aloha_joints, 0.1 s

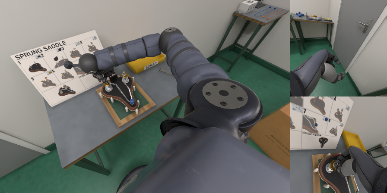R joints 79 47 -92 103 46 -95 111, 566 -281 928, 0 1 -100, 60 -80 0, 0, tips 12 35 124, 18 58 126, 7 44 71, -10 40 63, -22 41 57. L joints 8 50 -27 125 -3 -75 128, 536 303 931, 68 -31 -67, -41 -91 0, 19, tips 15 -23 125, 15 -70 125, 7 -44 74, -10 -41 66, -21 -39 60. Torso joints 715. Base. Head -50 53. Camera 98 -56 1418, 38 -46 -80, -77 -64 0
[0.146, 0.881, -0.466, 2.189, -0.047, -1.315, 2.238, 0.20, 0.015, -0.023, 0.125, 0.015, -0.070, 0.125, 0.007, -0.044, 0.074, -0.010, -0.041, 0.066, -0.021, -0.039, 0.060, 1.375, 0.820, -1.598, 1.795, 0.796, -1.659, 1.934, 0.00, 0.012, 0.035, 0.124, 0.018, 0.058, 0.126, 0.007, 0.044, 0.071, -0.010, 0.040, 0.063, -0.022, 0.041, 0.057, 0.715, 0.000, 0.000, 0.000, -0.873, 0.934]

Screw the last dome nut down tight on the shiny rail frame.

[0.146, 0.881, -0.466, 2.190, -0.047, -1.315, 2.238, 0.20, 0.015, -0.024, 0.125, 0.014, -0.070, 0.125, 0.007, -0.044, 0.074, -0.010, -0.041, 0.066, -0.021, -0.039, 0.060, 1.375, 0.820, -1.598, 1.796, 0.798, -1.660, 1.935, 0.00, 0.017, 0.041, 0.122, 0.017, 0.053, 0.124, 0.007, 0.044, 0.071, -0.010, 0.040, 0.063, -0.022, 0.041, 0.057, 0.715, 0.000, 0.000, 0.000, -0.871, 0.934]
